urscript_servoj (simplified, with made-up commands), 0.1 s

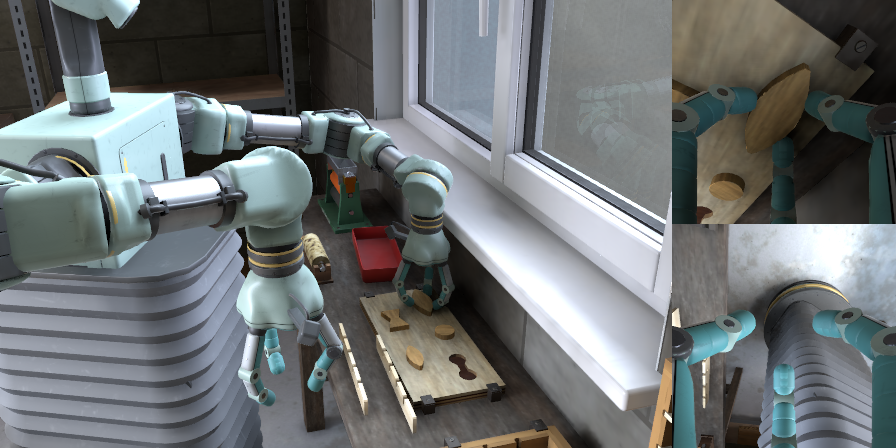R joints 128 60 -124 120 -104 98 19, 404 -318 1001, 0 0 -100, -100 -7 0, 49, tips 0 -33 147, 28 16 147, -28 16 147. L joints 76 37 -88 89 -132 101 105, 537 213 813, -1 0 -100, 10 100 0, 40, tips 0 26 146, 27 -15 146, -24 -15 146. Torso joints 335. Base. Camera 596 -927 1472, -18 90 -40, 98 18 -4
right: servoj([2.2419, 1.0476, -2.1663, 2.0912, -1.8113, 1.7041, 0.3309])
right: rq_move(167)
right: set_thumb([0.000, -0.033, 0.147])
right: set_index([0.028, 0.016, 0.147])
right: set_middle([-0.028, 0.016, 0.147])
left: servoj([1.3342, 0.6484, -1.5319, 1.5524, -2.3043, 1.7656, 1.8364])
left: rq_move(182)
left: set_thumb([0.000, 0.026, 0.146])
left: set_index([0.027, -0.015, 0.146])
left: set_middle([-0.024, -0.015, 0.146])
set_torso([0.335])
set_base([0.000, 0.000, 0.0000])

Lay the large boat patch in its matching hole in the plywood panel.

right: set_thumb([0.000, -0.032, 0.147])
left: servoj([1.3333, 0.6487, -1.5318, 1.5525, -2.3045, 1.7652, 1.8370])
left: rq_move(174)
left: set_thumb([0.000, 0.029, 0.146])
left: set_index([0.029, -0.016, 0.146])
left: set_middle([-0.027, -0.017, 0.146])
set_base([0.000, 0.000, -0.0001])
